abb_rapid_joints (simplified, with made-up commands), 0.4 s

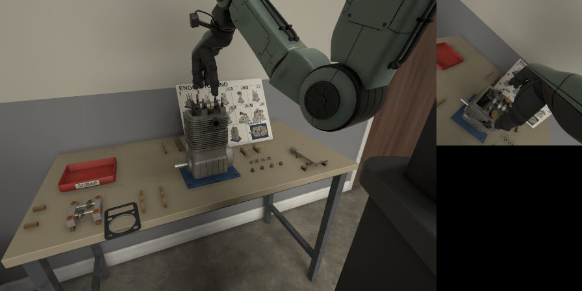R joints -37 7 120 -2 -90 3, 480 315 1074, 0 0 -100, 83 55 0, 97, tips 19 -2 149, 27 114 152, 5 115 150, -16 116 145. Torso joints 810. Base. Camera -214 221 1218, 89 7 -45, 8 -100 -1
MoveAbsJ [-36.7,7.5,120.0,-1.7,-90.5,2.5], v10, fine, tool0;
g_MoveTo 97.1;
Set_thumb [19.0,-1.6,148.8];
Set_index [26.6,114.0,152.2];
Set_middle [5.2,115.0,149.9];
Set_ring [-16.4,116.3,145.4];
Set_torso [810.5];
Set_base [0.0,0.0,0.0];

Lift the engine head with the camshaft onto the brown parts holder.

MoveAbsJ [-36.7,6.9,119.2,-1.7,-89.2,2.6], v20, fine, tool0;
g_MoveTo 92.9;
Set_thumb [20.0,5.4,149.5];
Set_index [27.2,118.5,150.8];
Set_middle [5.2,113.3,149.9];
Set_ring [-16.4,116.1,145.4];
